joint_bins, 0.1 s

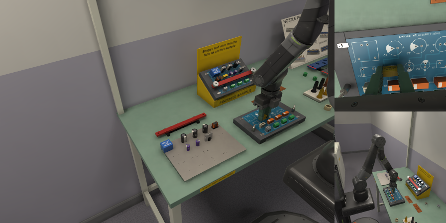R joints -8 35 116 0 29 9, 403 -19 30, 0 0 -100, -1 -100 0, 25. Torso joints 506. Base. Camera -99 684 693, 72 -33 -61, -48 -88 -8

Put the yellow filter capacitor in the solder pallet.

128 128 128 128 128 128 92 128 128 128 128
